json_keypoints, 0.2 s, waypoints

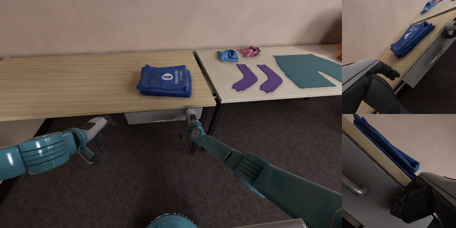R 682 -164 714, 68 0 -73, 73 0 68, 0, tips 15 40 124, 21 50 125, 5 47 124. L 443 203 903, 21 -3 -98, -96 17 -21, 96, tips 15 12 123, 21 -101 126, 4 -106 126. Base. Head -6 49. Camera 157 -8 1330, 66 -7 -75, -10 -99 0
{"right": {"points": [600.2, -163.4, 801.5, 675.0, -163.6, 707.1, 689.6, -163.6, 720.8], "thumb": [14.9, 40.1, 123.5], "index": [21.0, 50.3, 125.3], "middle": [4.7, 46.8, 123.5]}, "left": {"points": [418.3, 206.9, 1020.3, 387.3, 212.9, 890.8, 498.9, 192.6, 915.2], "thumb": [15.0, 12.3, 123.0], "index": [21.2, -100.9, 125.7], "middle": [4.2, -105.8, 125.7]}, "base": [0.0, 0.0, 0.000], "head": [-0.100, 0.849]}

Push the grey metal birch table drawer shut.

{"right": {"points": [604.3, -163.7, 801.5, 679.0, -164.0, 707.1, 693.6, -164.0, 720.7], "thumb": [15.5, 43.4, 122.5], "index": [20.5, 47.6, 125.1], "middle": [4.7, 48.5, 124.3]}, "left": {"points": [418.6, 206.8, 1020.2, 387.6, 212.8, 890.7, 499.2, 192.6, 915.0], "thumb": [15.0, 12.5, 123.0], "index": [21.4, -105.4, 123.9]}, "base": [0.1, 0.0, 0.000]}
